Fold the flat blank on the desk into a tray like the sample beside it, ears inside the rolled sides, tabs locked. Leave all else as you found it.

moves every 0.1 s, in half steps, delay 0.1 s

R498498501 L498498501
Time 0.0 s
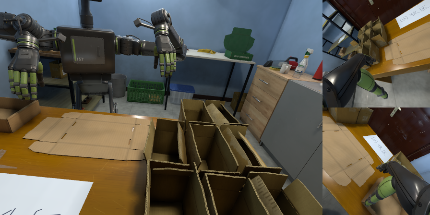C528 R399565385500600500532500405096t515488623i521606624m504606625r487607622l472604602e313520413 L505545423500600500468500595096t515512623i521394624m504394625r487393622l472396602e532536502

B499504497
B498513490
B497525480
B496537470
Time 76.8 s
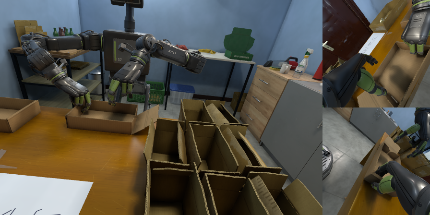C528 R429589401506600499600494498004t516538624i523557623m505557625r490543554l478541551e354541457 L470565386494600493554509584079t515501624i524409625m506405625r490460566l479461560e545540451

L450502475495536504500t500479500i499508501m500510500r500500498l501499498
L446506479495536504500t500493500i499505500m500504500r500500499l500499499
L445510482496536506500t501484499i499509500m500510499r500500498l500499498
L446514484496536506500t500510499i500496499m500497500r500500501l500500501
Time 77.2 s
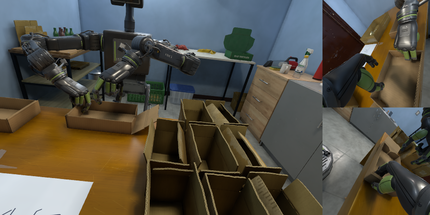C528 R429589401506600499600494498004t516538624i523557624m505557625r490543554l478541551e354541457 L459565382489599493574513566057t515486625i523416626m506414625r490460565l479461559e536543447

L447518486495536504500t500511500i501494500
L447520487495536504500
L450524488497536504500
L455528490497536504500
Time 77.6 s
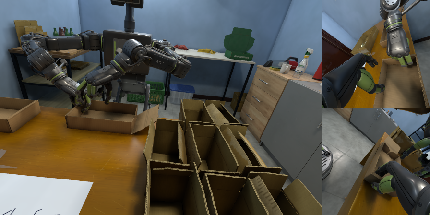C528 R429589401506600499600494498004t516538624i523558624m505557625r490543553l478541551e354541457 L447569380483598494589518542069t515495625i524411626m506411625r490460566l479461559e524546444

L461528492496536506500
L470530492496536506500
L478530495497528504500
L484528499498516501500
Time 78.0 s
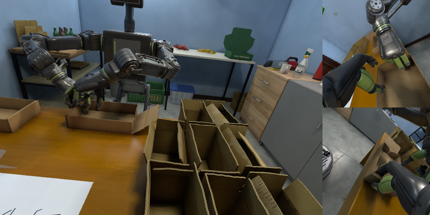C528 R429589401507600499600493498004t516538624i523558624m505557625r490543553l478541551e354541457 L439574379478598497596522517070t515496625i524411626m506411625r490460566l479461559e512548442

L491520500498508501500
hold
hold
L500502496
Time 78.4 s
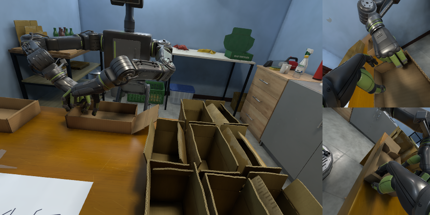C528 R429589401507600499600493498004t516538624i523558624m505557625r490543553l478541551e354541457 L437577380477597497597523512070t515496625i524411626m506411625r490460566l479461559e511549443

L500510496
L502518495
L503522496
L505522496
L507524497
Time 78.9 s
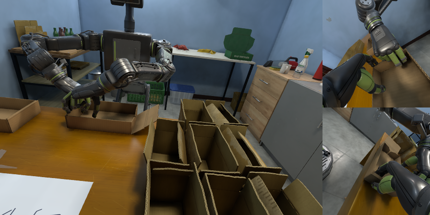C528 R429589401507600499600493498004t516538624i523558624m505557625r490543553l478541551e354541457 L437580380477597496597523512071t515496625i524411626m506409625r490460566l479461559e511551443

L507528497m500502501
L507530497
L506530495m500505502
L505530496i499503500m500506502
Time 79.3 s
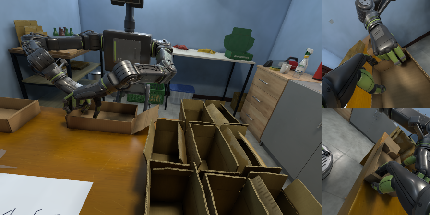C528 R429589401506600499600494498004t516538624i523558624m505557625r490543554l478541551e354541457 L438580380475597495596526511074t515496625i524409625m506406624r490460566l479461559e512553443

Lm500507502
Li499504500m500509502
Lm500510502
L505530496m500511502
L505534496i500504500m500512501
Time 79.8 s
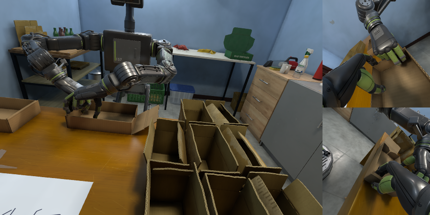C528 R429589401506600499600494498004t516538624i523558624m505557625r490543554l478541551e354541456 L438580380473596495596527511073t515496625i523410625m507406625r490460566l479461559e513553443

L506540495m499513501
L507546497m499514501
L509550496m499515501e498502501
L511554495m499516501
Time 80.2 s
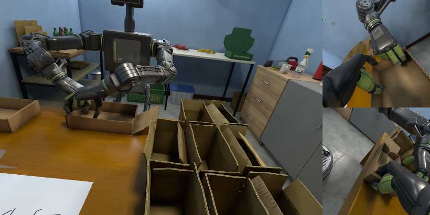C528 R429589401506600499600494497004t516538624i523558624m505557625r490543554l478542551e354541456 L438581380472596494595529511074t515496625i523410625m507406625r490460566l479461559e513553443

L511556495i500504501m499517501
L511556495m499518501
Li500505501m499520501
L509556496i500506501m499521500
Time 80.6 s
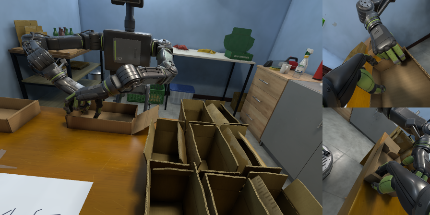C528 R429589401506600499600494497004t516538624i523558624m505557625r490543554l478542551e354541456 L439581380470595494595530510075t515496625i524409625m507404625r490460566l479461559e514554444

Lm499522500
R491550504 L507554497i500507501m499524500
R491540504507502501500t501517494i499497500m500493497 L502542495m499525499
R490530503502502499500t501516495i499498500 L496528495i500507501m498526499
R493518503495502498500t500515495m500493497 L492516497i500506500m498525498
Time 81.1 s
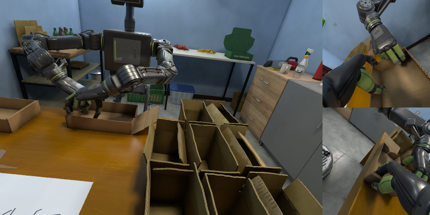C528 R428589401507600497600493497005t516539624i523559624m506558625r490544555l478542551e353541457 L438580379471596495595529510070t515496625i524413626m507409626r490460566l479461559e513553443

R494510505487502500500t500514495 L495506498m498523498
R495506507483502502500t500513495i500497499 L499500498i500499500
R496502506485502501500t501512496 L504496498i500497500m499516498
R500502504491502500500t502511496 L506498499i500495500m500510498
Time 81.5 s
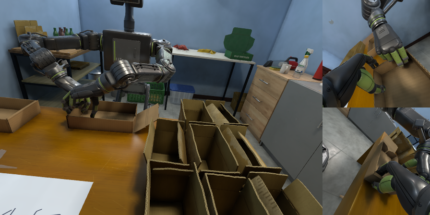C528 R427589402507599487600493497005t515540624i523559625m506560626r490543556l478541551e348541461 L436579379475597496596525511062t515496625i524416626m506422625r490460566l479461559e510550443

L507500501m500504499
L502496504m501488501
Ri499498499 Lm501483502
Lm501486501
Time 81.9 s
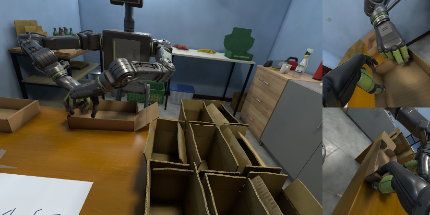C528 R427589402507598484600493497005t515539624i523559624m506560626r490543556l478541551e348541461 L437579379477597497597523512065t516496625i524412626m506421625r490460566l479461559e510549443

Lm500492500
hold
Lm500499500
L502498504
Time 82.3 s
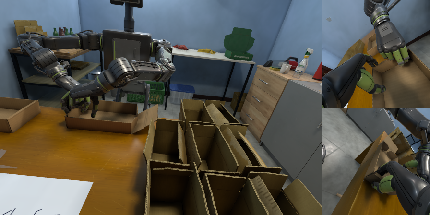C528 R427589402507599484600493497005t515540624i523560624m506560626r490543556l478541551e348541461 L437579379478597497597523512070t515496625i524411626m506411625r490460566l479461559e510549443

L503496507
L503496507
Rt503511496
L502498504
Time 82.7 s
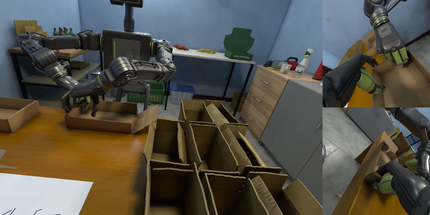C528 R427589402507598484600493497005t516540624i523560624m506560626r490543556l478541551e348541461 L437578380478597497597523512070t515496625i524411626m506411625r490460566l479461559e512550443

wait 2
R503502501514500502500t503513495i500496499m500490495 L501500502
R501504497526498503500t503516494i500495499m499488495 L501504502
R501512497523498502500 L503510501
R500522500514500502500t503517493i499494498m499489495e516504488 L505516502
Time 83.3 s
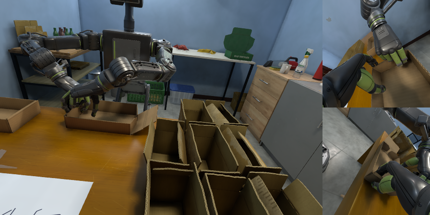C528 R427589401506600495600494497005t516539624i523559625m506559625r490543555l478541551e352541458 L437579380478597497597523512070t515496625i524411626m506411625r490460566l479461559e512550443

R498534501i499495498 L507522501
R496542500t501518493m500491496 L509528500
L506526499
Lm500505501
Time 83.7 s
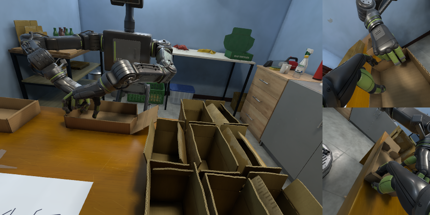C528 R428590401506600496600494497004t516539624i523558624m506558625r490544555l478541551e353541458 L438580380475597496596525512073t515496625i524409626m506406625r490460566l479461559e513552443

L502524499i500502500m501506501
Lm501507501
Lm501508501
Li500503500m501509501
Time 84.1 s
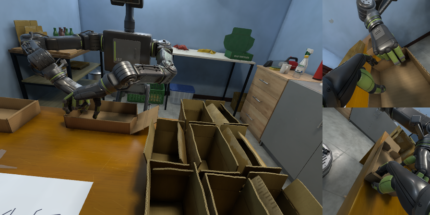C528 R428590401506600496600494497004t516539624i523558624m506558625r490544555l478541551e353541458 L438581380475597496596526512074t515496625i524409625m506406625r490460566l479461559e513553443

Lm501510501
Li500503500m501510501
Li500503500m501511501
hold
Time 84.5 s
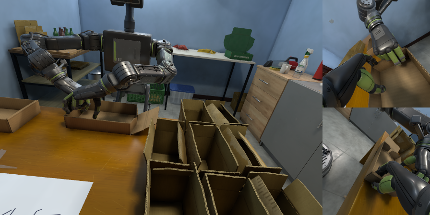C528 R428590401505600496600494497004t516539624i523558624m506558625r490544555l478541551e353541457 L438581380474597496596526512073t515496625i524410625m506407625r490460566l479461559e513553443

Rt501514495i500496499m500493497 L504520498t500498500i500504500m501510501
R494528501t500506498i500499499m500497499 L499502498t500497500m501504500
R494516501t500499500i500501500m500501500 L495478498t500490500i500506500m500506500r500500498l500500498
R496508500t500497500i500503500m500503500 L511448504503496496500t500482499i500510500m500508499r500500497e519468498
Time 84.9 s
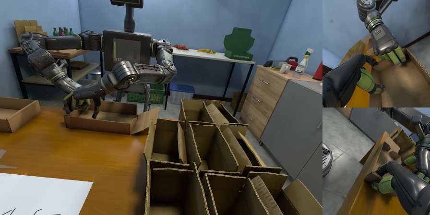C528 R427590401505600497600495497006t516538624i523559624m506559625r490544555l478541551e352541458 L437580380476597497596524512066t515494625i524413625m507412625r490460566l479461559e512551443

R496500502506502499500t500495500i500504500m500504500 L536426514500488500500t500502500i500498500m500501500r500500501l500500501e560470500
R499494503t500481500i500516501m500515500r500500504l501498502 L564430523498484501500m500498500
R502490504t500474500i500524501m500524499r500498505l501498506 L580440533499486503500
R504488503t499480500i500516501m500518500r500497508 L591452536500486504500
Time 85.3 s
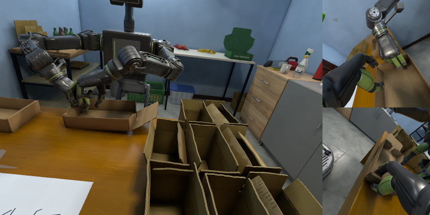C528 R427589401505600499600495497030t516526624i523571625m506570626r490543557l478540553e352540458 L446567383477597494595524520063t515492625i524413625m506414625r490460566l479461560e529547445

R508486503i500507500r500499503 L593462537500486504500
R510490502501500502500r500498504l500500502 L598470537499486503500
R509496500500500504500t500499500r500500502l500500502 L600474538499486503500e595500550
R508500498499500507500r500500502 L601482540499486503500
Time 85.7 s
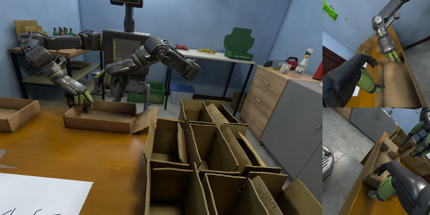C528 R428588401504600500600496497058t515511624i523583626m506584625r490540564l479539558e354539457 L467559390475596490591527530066t515494625i524413625m506413625r490460566l479461560e550548454

R510500497499500507500r500500502l500500501 L600486538499486503500
R510500497501500506500 L600494537499486503500
R508500498501500506500 L597502536500486504500
R508500498501500506500l501500501 L594508535499486503500
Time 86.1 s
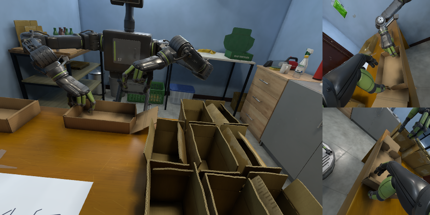C528 R430588401499600500600501497058t515510624i523583626m506584625r490540566l478539559e357538455 L489557398474595486587530540066t515494625i524413625m506413625r490460566l479461560e567550468

R508500498501500506500 L592514534499486503500
R508500498499500507500 L585524530501486502500e552500575
R505502497499500507500 L578534525501486502500e544498574
R506506499499500507500 L567546519499486503500e536500569
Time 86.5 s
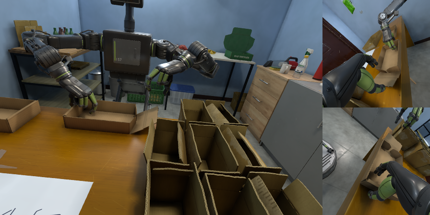C528 R431588400494600500600506497058t515510624i523583626m506584625r490540566l479539560e360536453 L509562405473595483581532549066t515494625i524413625m506413625r490460566l479461560e579550485

R504512500499500507500 L553554514499486503500e527502560
R501518502500500504500 L537560509499486503500e519504549
R499520503 L522562505499486503500e514504538
R496520502i500501500 L508560503499486503500
